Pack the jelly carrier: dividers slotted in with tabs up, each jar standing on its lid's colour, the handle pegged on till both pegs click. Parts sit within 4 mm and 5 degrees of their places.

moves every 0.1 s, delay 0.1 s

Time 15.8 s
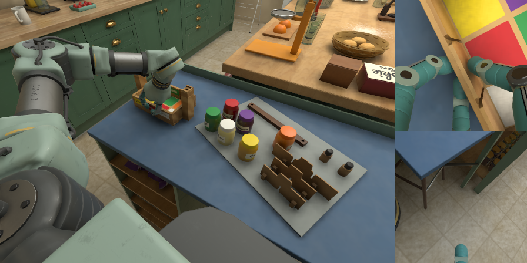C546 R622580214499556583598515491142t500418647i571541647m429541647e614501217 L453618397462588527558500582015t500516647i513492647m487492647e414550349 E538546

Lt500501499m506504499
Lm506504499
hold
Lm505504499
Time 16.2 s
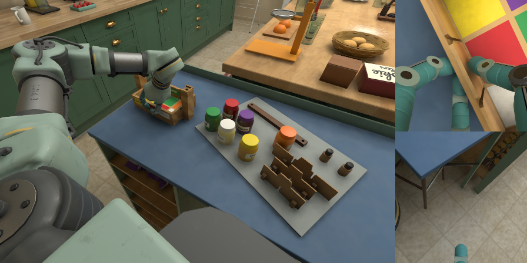C546 R622580215499556583598515491142t500418647i571541647m429541647e614501217 L453618397462588527558500582012t500517647i512493647m492494648e414550349 E538546

Lt500496499i495503498m505505497
Lt500490496i488507494m512509492
Lt500485493i482510489m517512486
Lt500485492i485510490m517513486
L500498498t500484492
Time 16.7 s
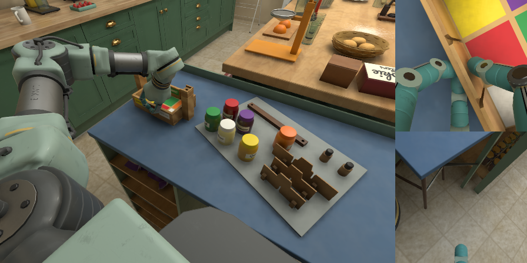C546 R622580215499556583598515491142t500418647i571541647m429541647e614501217 L453618397462588527558500582005t500515646i507494645m496495646e414550349 E538546

L497498490i485510490m515513488
L495497480
L491498468500500501500t500485492
L488498460t500484492m517511487
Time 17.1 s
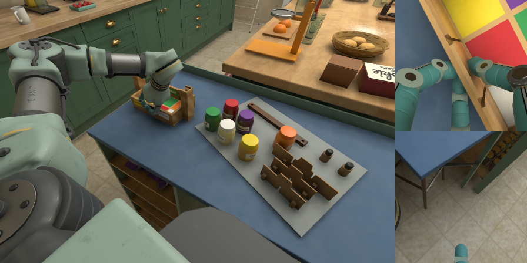C546 R622580214499557582598515491142t500418647i571541647m429541647e614501217 L452618392462588528558500581004t500516647i506495644m495496646e411550347 E538546

L486498457
L486498455
L487498456
L487499458
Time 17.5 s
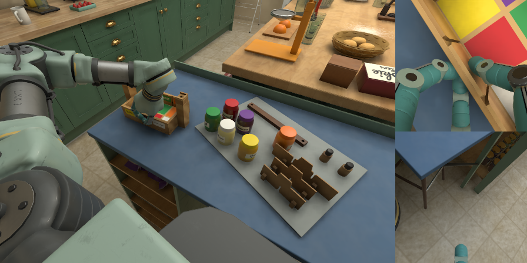C546 R622580214499556583598515491142t500418647i571541647m429541647e614501217 L448618380462588528558500581004t500517647i506495644m495497645e405551344 E538546

L489499464
L492498471
L495498481m517510488
hold
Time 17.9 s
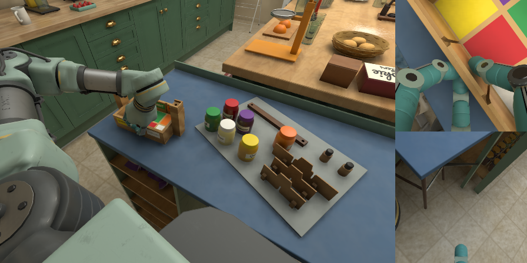C546 R622580214499556583598515491142t500418647i571541647m429541647e614501217 L444618369462588528558500581004t500517647i506495644m495497645e399552340 E538546

hold
hold
hold
hold
hold
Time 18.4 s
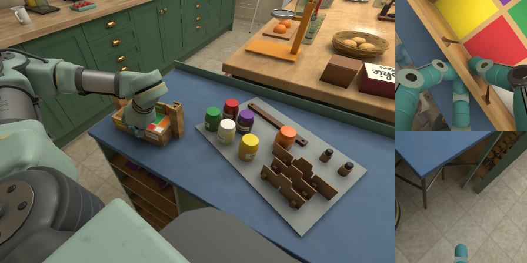C546 R622580215499556583598515491142t500418647i571541647m429541647e614501218 L444618368461588527558500582004t500517647i506495644m495496646e399552339 E538546

L501499500
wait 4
L500498500t500491496i493505495m509506494
L500497499t500499500i499500500m501500500
L500496499t500502500i501499500m499499500
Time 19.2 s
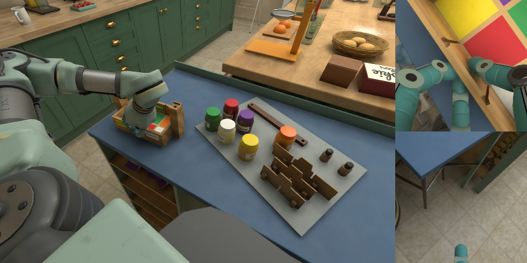C546 R622580215499556583598515491142t500418647i571541647m429541647e614501218 L444618368461588527558500582005t500517647i506495644m495496646e399552340 E538546

L500493499t500503500i502499500m498499500
L499484499t500503499i503499499m497499499
L500473499t500507499i509496500m490495499
L502456498t500510499i517493501m485492500
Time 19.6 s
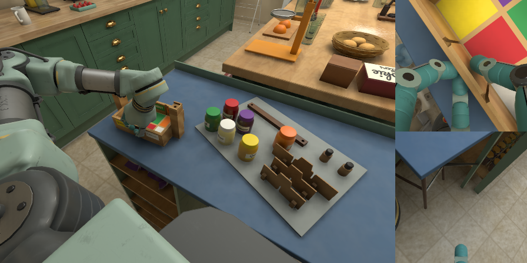C546 R622580215499556583598515491142t500418647i571541647m429541647e614501218 L444615368461588527558500581011t500520647i508493644m492494646e398551339 E538546

L508444497500501500500t500506500i514494502e506480503
L521438492500502500500m491495501e517466510
L535441488500503500500e531452516
L551455482500504501500e547448523
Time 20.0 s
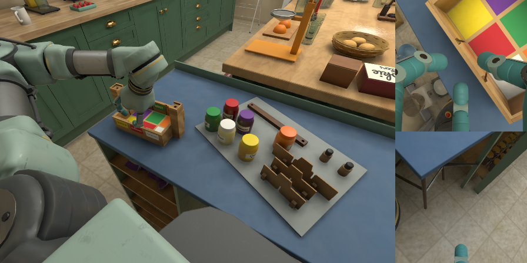C546 R622580215499556583598515491142t500418647i571541647m429541647e614501218 L448597367462588528559500581037t500528647i523487646m478487646e403541341 E538546

L562470480501505501500e561451526
L569485477501505501500m499500500e571461527
L572494476501506500500e576475526
L572498475500506500500
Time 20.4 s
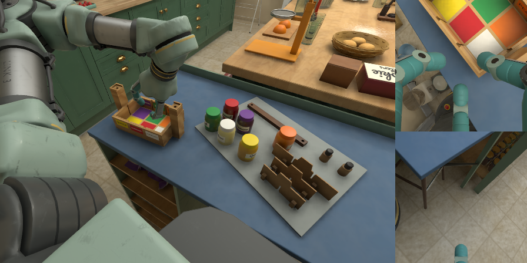C546 R622580215499556583598515491142t500418647i571541647m429541647e614501218 L466587361463588531563500578038t500528647i523487646m477486646e418529348 E538546

L572500475500506500500
L572500476500506500500
L572500476500506500500
L572499476500506500500
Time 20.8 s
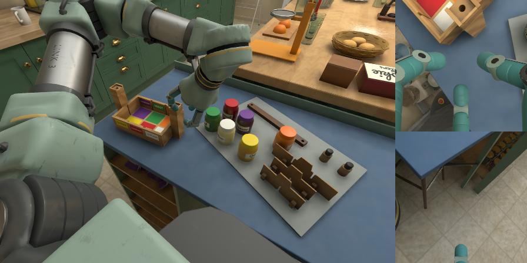C546 R622580215499556583598515491142t500418647i571541647m429541647e614501217 L494587352464587534569500572038t500528647i523487646m477486646e453524354 E538546

L572499476500506500500
L571499476501506500500
L571499476501506500500
L571499476501506500500
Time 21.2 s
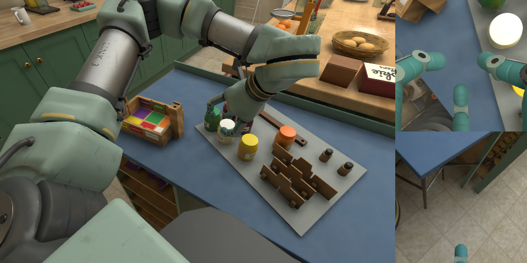C546 R622580214499556583598515491142t500418647i571541647m429541647e613501217 L519587344466587537574500567038t500528647i523487646m477486646e480523350 E538546

L571499477501506500500
L571499477501506500500e567506469
L571500477501506500500e565507464
L570504477501506500500
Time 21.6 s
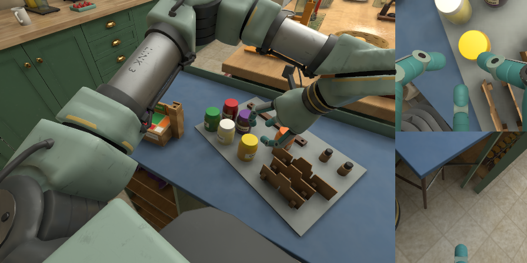C546 R621580214499556583598515491142t500418647i571541647m429541647e613501217 L544587335468586540578500562038t500528647i523487646m477486646e503524340 E538546

L568510478501506500500
L557523481501505500500
L543534485501504500500
L524537492
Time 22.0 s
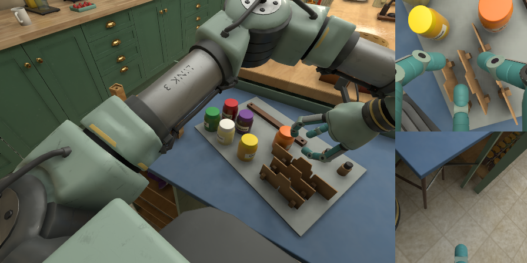C546 R621580215499556583598515491142t500418647i571541647m429541647e613501218 L566592328469585543582501557038t500528647i523487646m477486646e521529326 E538546

L510531497500502499500
L502518500
L499508500
hold
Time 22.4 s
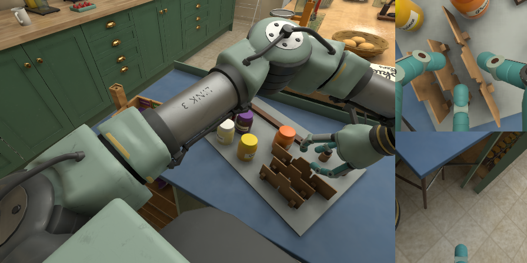C546 R621580215499556583598515491142t500418647i571541647m429541647e613501218 L571602327470585544583500556038t500528647i523487646m477486646e524535325 E538546

hold
hold
hold
hold
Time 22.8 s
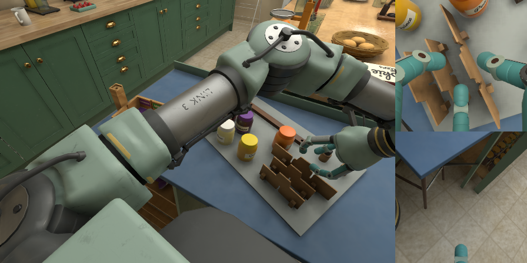C546 R621580215499556583598515491142t500418647i571541647m429541647e613501218 L571602327471585544583500555038t500528647i523487646m477486646e524536325 E538546

L497499500
L496499500
hold
hold
hold
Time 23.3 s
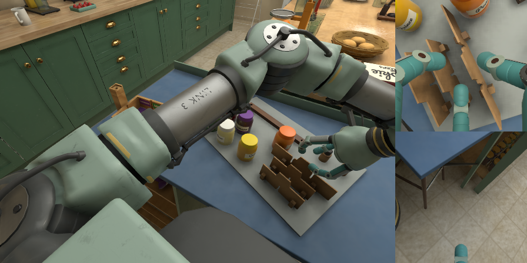C546 R621580215499556583598515491142t500418647i571541647m429541647e613501218 L571602327471585544583500555038t500528647i523487646m477486646e523536325 E538546

L498510500t500497500i499501501m502501500
L498520500t500495500i497502501m504502500
L498529500t500495500
L499527500t500495500i495503500m504502500
L499518500t500499500i498501500m501501500
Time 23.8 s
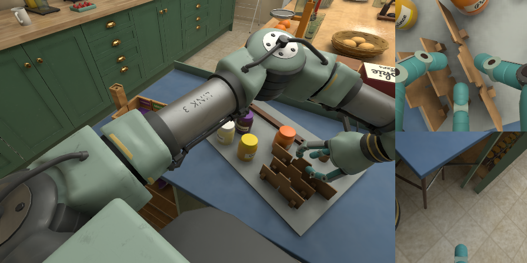C546 R621580215499556583598515491142t500418647i571541647m429541647e613501218 L571608327471585543583500555032t500523647i521488647m479488646e524540326 E538546

Lt500495498i493504497m506504498
Lt500498500i498501500m502502500
Lt500495498i493504497m506503498
Lt500491496i488507494m511506494
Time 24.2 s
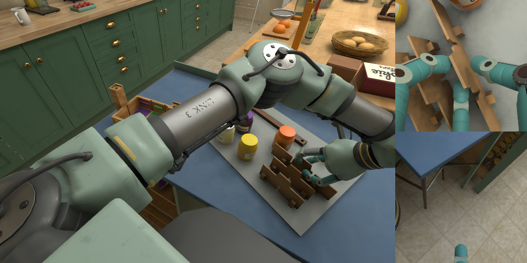C546 R621580215499556583598515491142t500418647i571541647m429541647e613501218 L571613327471585544583500555021t500519646i516491646m484491646e524543326 E538546

Lt500497501i498501501m502501501
Li500500502m500500502
Lt500501503i502499504m498499504
Lt500497501i498501502m502501502
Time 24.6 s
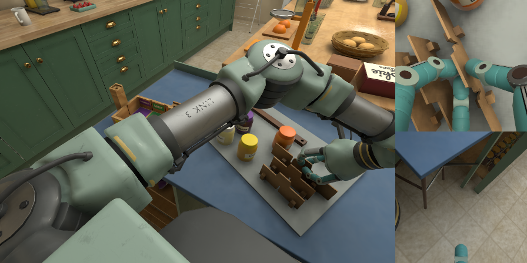C546 R621580215499556583598515491142t500418647i571541647m429541647e613501218 L571613327471585544583500555012t500515646i511493645m488493645e524543326 E538546

Lt500495500
Lt500494500i495503500m505503500
Lt500494500i495503500m505503500
Lt500500499i499501499m506503499
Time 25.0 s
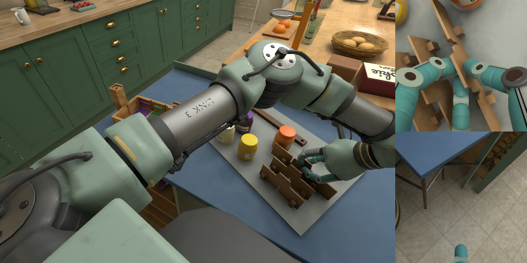C546 R621580215499556583598515491142t500418647i571541647m429541647e613501218 L571613327471585544583500555006t500511647i509494648m490494647e524543326 E538546

Lt500500499m506504499
Lt500490495i489508493m510507493
Lt500481491i479513486m518512486
Lt500476486i473516479m524515478
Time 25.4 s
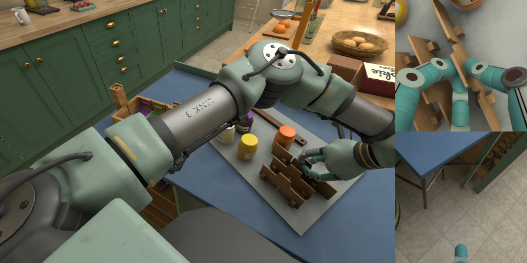C546 R621580215499556583598515491142t500418647i571541647m429541647e613501218 L571613327471585544583500555002t500511647i508495647m494496647e524543326 E538546

L498497500
L498486500
L498471500m523515480e500484498
L498451500e497470497
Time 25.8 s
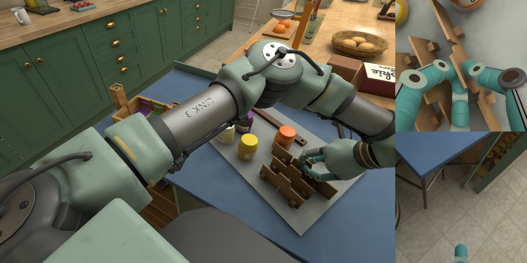C546 R621580215499556583598515491142t500418647i571541647m429541647e613501218 L570611327471585544583500555000t500509647i506496646m495496646e524541326 E538546

L497437501500499500500
L489428504500498500500
L478427509500497500500
L460438518500495500500
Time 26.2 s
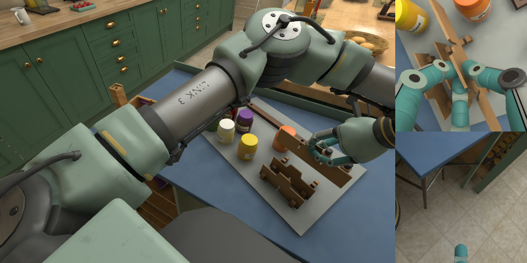C546 R621580215499556583598515491142t500418647i571541647m429541647e613501218 L570593327471585543583500556000t500509647i506496646m495496646e522529325 E538546

L445454525499494500500
L433473532499492500500e443481537
L428487534499491499500
L426495535500491500500
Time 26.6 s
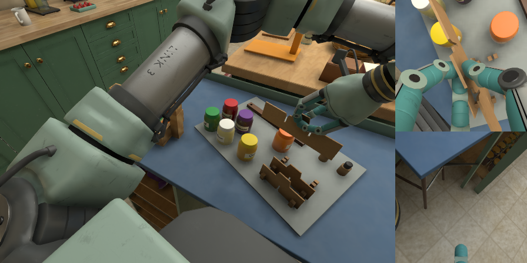C546 R621580215499556583598515491142t500418647i571541647m429541647e613501218 L551575336468586540578500562000t500509647i506496646m495496646e501515337 E538546

L426498534500491500500
L426499534500491500500
L426499534499490500500
L425499535500490500500
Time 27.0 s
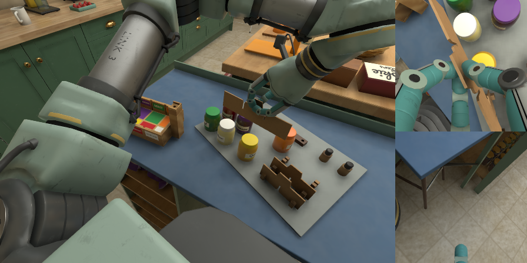C546 R621580214499556583598515491142t500418647i571541647m429541647e613501217 L529575347465586537572500569000t500509647i506496646m495496646e483514345 E538546

L425499535500491501500
L426499535500491501500e430505508
L426499534500491501500
L426499534500491501500
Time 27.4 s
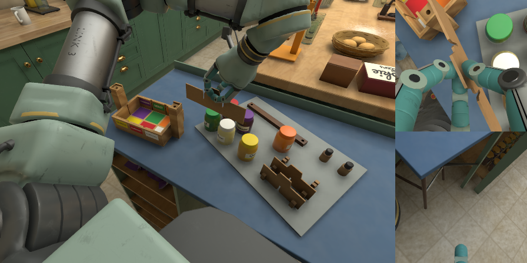C546 R622580214499556583598515491142t500418647i571541647m429541647e613501217 L501575361461586532563500578000t500509647i506496646m495496646e452515351 E538546

L426498534501491501500
L426498534501491501500
L427498534501491501500
L430499533501491501500
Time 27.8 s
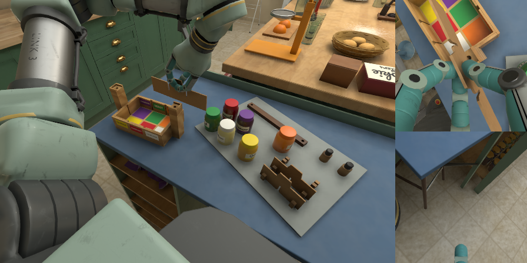C546 R622580214499556583598515491142t500418647i571541647m429541647e614501217 L476575373457586528554500584000t500509647i506496646m495496646e429517348 E538546

L436500530501492501500
L449502523501494501500
L464503516501496501500
L480502508
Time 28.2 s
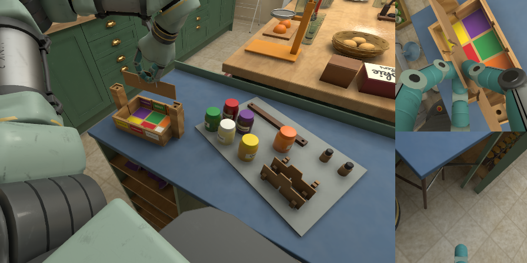C546 R622580215499556583598515491142t500418647i571541647m429541647e614501217 L456576383454585524547500588000t500509647i506496646m495496646e416521344 E538546

hold
hold
L500498499
hold
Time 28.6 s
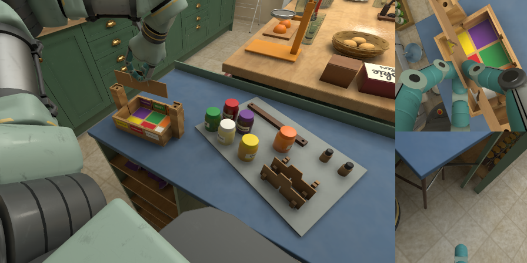C546 R622580215499556583598515491142t500418647i571541647m429541647e614501217 L452576384453585524546500589000t500509647i506496646m495496646e415521343 E538546

hold
hold
L500499499
L501499498
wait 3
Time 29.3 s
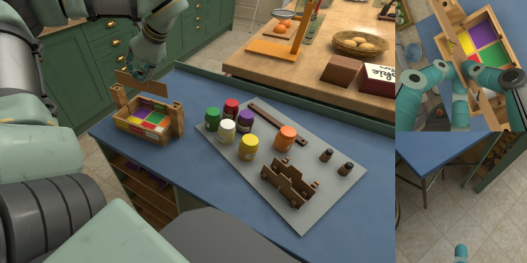C546 R622580215499556583598515491142t500418647i571541647m429541647e614501217 L452576384453585524546500589000t500509647i506496646m495496646e415521343 E538546

hold
L500510498501500499500
L500523498503500499500
L500540498
L500548499
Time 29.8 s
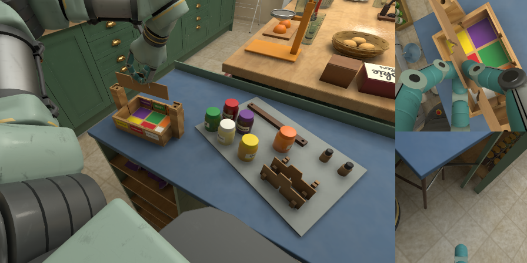C546 R622580215499556583598515491142t500418647i571541647m429541647e614501217 L453579384454585525545499589000t500509647i506496646m495496646e414523344 E538546

L499549499
L500542499
L499534499
L500528498
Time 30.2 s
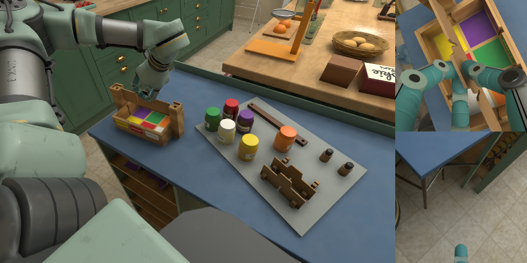C546 R622580214499556583598515491142t500418647i571541647m429541647e614501217 L453597384454585526545497589000t500509647i506496646m495496646e415533347 E538546

L499527499
L500528499
L499528499
L500525499
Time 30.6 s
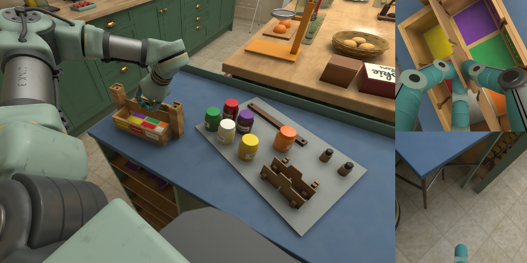C546 R622580215499556583598515491142t500418647i571541647m429541647e614501217 L453607384454585526545497589000t500509647i506496646m495496646e416538349 E538546

L500516499
hold
hold
L499500499
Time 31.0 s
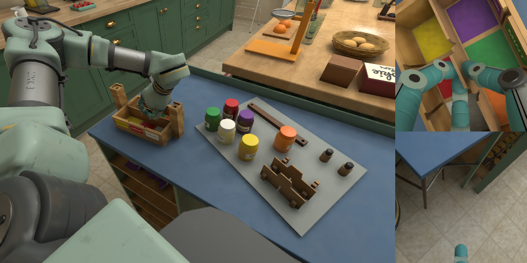C546 R622580215499556583598515491142t500418647i571541647m429541647e614501217 L453613384454585526545497589000t500509647i506496646m495496646e416540349 E538546

hold
Lt500483491i481512486m518512486
Lt500494497i493504496m507504496
L499499499t500501500i501500500m499500500
Lt500502500i502499500m498499500
Lt500503500i502499500m497499500
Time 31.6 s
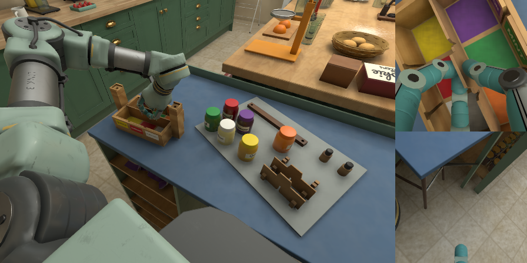C546 R622580215499556583598515491142t500418647i571541647m429541647e614501218 L453613384454585526546497589002t500510647i507495646m494494646e416540349 E538546

Lt500504499i503498499m497498499
Lt500509499i508496500m491496500
L499498499i509496500m491496500
Lt500505500i507497501
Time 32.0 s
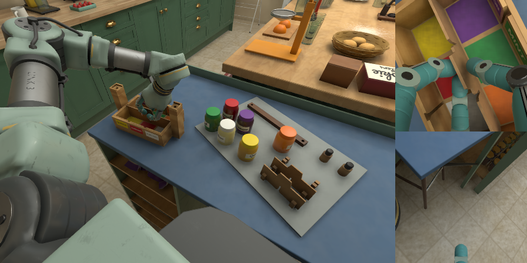C546 R622580215499556583598515491142t500418647i571541647m429541647e614501217 L453613384454585526546497589017t500519646i513491646m487491646e416540349 E538546

Lm496499501
hold
L499497499
L500494499
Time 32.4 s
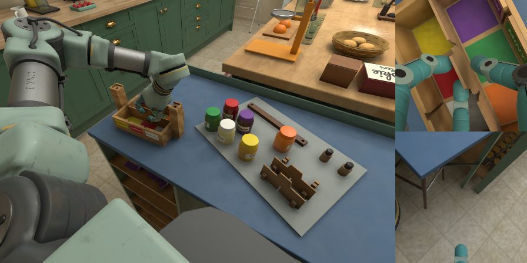C546 R622580215499556583598515491142t500418647i571541647m429541647e614501217 L453613384454585526546497589023t500520646i517490647m483490647e416540349 E538546

L500484499
L500471499
L502453498
L506441495500501500500
